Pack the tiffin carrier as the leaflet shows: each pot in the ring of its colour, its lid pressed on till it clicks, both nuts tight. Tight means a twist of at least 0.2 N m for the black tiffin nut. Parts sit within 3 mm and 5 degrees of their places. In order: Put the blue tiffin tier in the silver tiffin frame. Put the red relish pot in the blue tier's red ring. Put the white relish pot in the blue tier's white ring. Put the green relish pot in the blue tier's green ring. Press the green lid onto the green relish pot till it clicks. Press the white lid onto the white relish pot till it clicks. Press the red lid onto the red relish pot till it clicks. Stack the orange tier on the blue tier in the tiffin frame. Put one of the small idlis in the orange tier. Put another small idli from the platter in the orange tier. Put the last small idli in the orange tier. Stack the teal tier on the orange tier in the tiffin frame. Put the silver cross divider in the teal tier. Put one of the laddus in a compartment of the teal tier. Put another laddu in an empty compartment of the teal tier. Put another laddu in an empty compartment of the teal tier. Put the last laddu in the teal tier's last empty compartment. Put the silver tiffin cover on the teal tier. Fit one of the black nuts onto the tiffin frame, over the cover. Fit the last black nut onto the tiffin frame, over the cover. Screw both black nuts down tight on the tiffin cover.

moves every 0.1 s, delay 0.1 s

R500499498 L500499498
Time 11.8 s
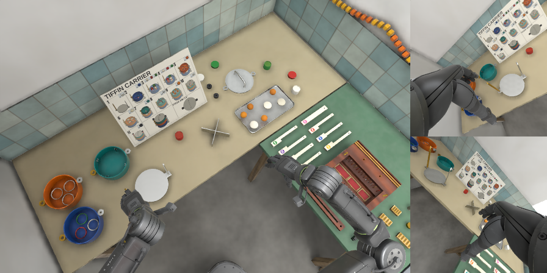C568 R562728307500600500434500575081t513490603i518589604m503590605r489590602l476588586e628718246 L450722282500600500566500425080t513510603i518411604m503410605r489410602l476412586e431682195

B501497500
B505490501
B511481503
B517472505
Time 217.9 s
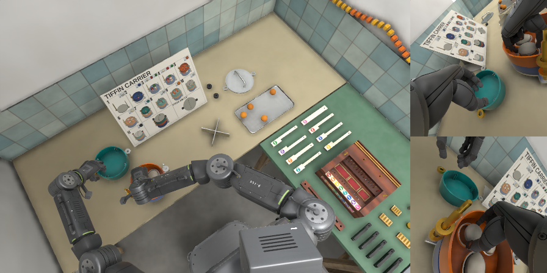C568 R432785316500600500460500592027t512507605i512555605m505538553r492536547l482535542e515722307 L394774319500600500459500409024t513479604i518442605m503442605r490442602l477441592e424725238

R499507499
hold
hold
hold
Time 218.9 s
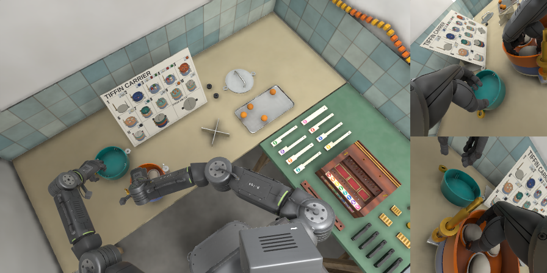C568 R431787316500600500460500592029t511506605i512557606m505538553r492536547l482535542e514723306 L393774319500600500459500409031t513482604i518438605m503439605r490438602l477437592e424725238

Rt500497500i500502500
Rt501497500i500508500m500499503r500499503l500499501
Rt501499500i500510500m500500505l500499504
Rt501501500m500500505r500497504
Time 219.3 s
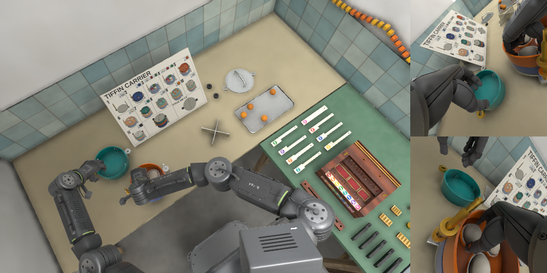C568 R431787316500600500460500592035t512503605i512563606m505537555r492535549l482534543e514723306 L394774319500600500459500409032t512483604i518438605m503438605r490438602l477437592e424725238

Rt500503500i500505500m500500505r500499504l500499505
R502497500t500505500i500504500m500499504r500500504 L502500500501498500500
R501492500t500505500m500499503l501500503 L503502500503496499500
R501481500t501504500i501504499m500500502r500500502 L504505500505492498500
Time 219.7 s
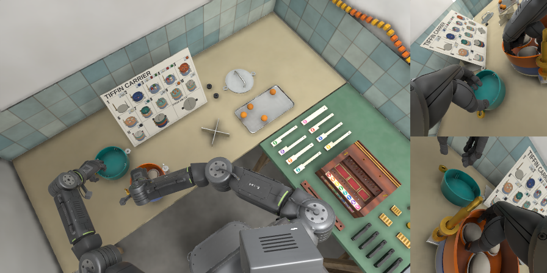C568 R432787316500600500460500592033t512506605i512568606m505537561r492534554l482533549e514723306 L394774319500600500460500408032t512483604i518438605m503438605r490438602l477437592e424725237

R501469500t500503500 L505507501509487497500
R504460504500499500500m500500501 L506509501512484496500
R508458511500496500500t500501500i500501500 L507511501514481496500
R514465522500491500500i500498501e518480532 L508515501514481497500
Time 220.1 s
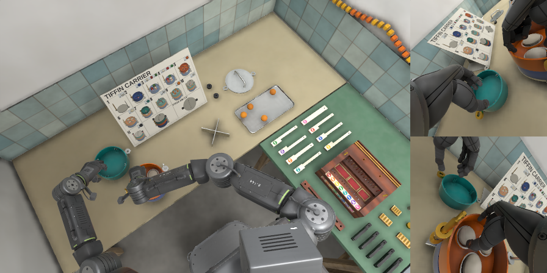C568 R432777316500600500460500592032t512510605i513571605m505537562r492534555l483533550e516718311 L395777320503599510473511404032t512483604i518438605m503438605r490438602l477437592e424731229

R521479536500486500500 L508520502513483498500
R527492547500481500500 L507525501510487499500
R531501555499478500500 L505528501506492499500
R533504559499477500500 L503524500
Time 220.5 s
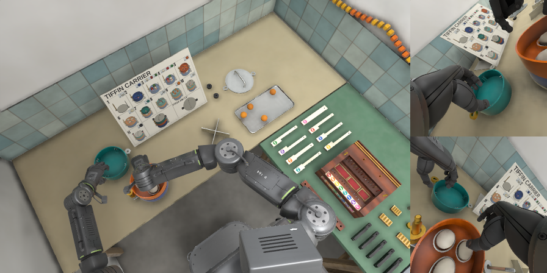C568 R438771328500600500445500584030t513510605i513569606m505537563r492534555l483533550e527714324 L396784321502597524492524403032t512483604i518438605m503438605r490438602l477437592e426738223

R534504560500476500500e546497533 L502515500
R534504559500476500500e543497527
R533504558500477500500e539498521
R529503552500480501500e532500515
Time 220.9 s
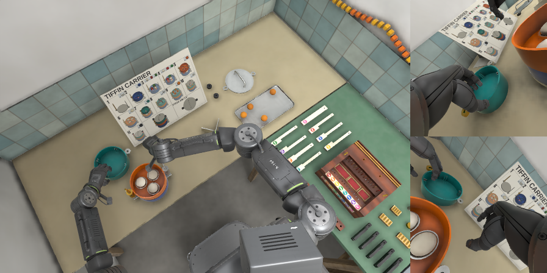C568 R448773347501600500425501566030t513510605i513569606m505537563r492534555l483533550e542713334 L397789321502597525494525403032t512483604i518438605m503438605r490438602l477437592e427740223

R523503541500484501500e521499510
R516501528500489501500
hold
hold
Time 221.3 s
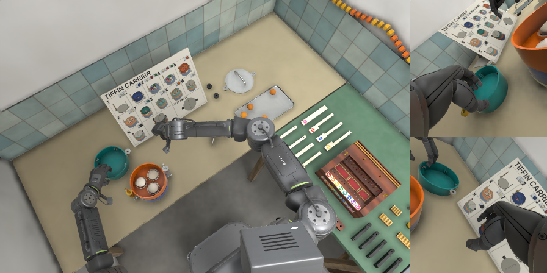C568 R455774361500600500414500552030t513510605i513569606m505537563r492534555l483533550e548713337 L397789321502597525494525403032t512483604i518438605m503438605r490438602l477437592e427740223

R502499501
hold
hold
hold
hold
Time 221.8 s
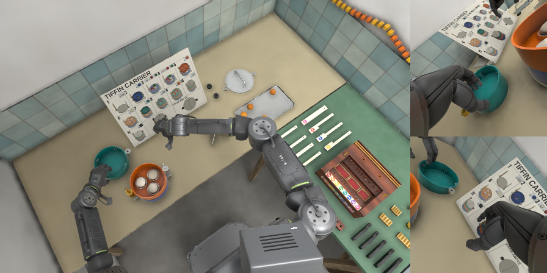C568 R455774362500600500414500551030t513510605i513569606m505537563r492534555l483533550e548713337 L397789321502597525494525403032t512483604i518438605m503438605r490438602l477437592e427740223

R501499498 L502498500
hold
R501500498
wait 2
L501507499501500500500
L501516499
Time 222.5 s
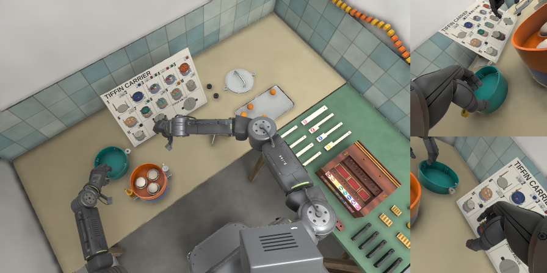C568 R455774361500600500414500551030t513510605i513569606m505537563r492534555l483533550e548713337 L397789321502597525494525403032t512483604i518438605m503438605r490438602l477437592e427740223

L501522499
L501524499
L501522499500500501500
L502519499
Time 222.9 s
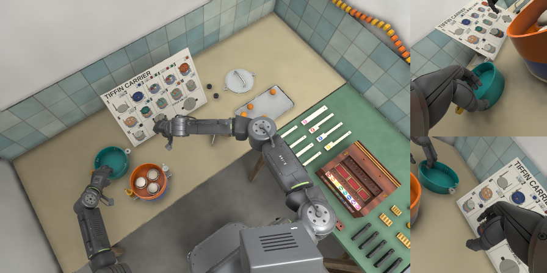C568 R455774361500600500414500551030t513510605i513569606m505537563r492534555l483533550e548713337 L397796321502596526494526404032t512483604i518438605m503438605r490438602l477437592e430743226

L502513499
hold
hold
hold
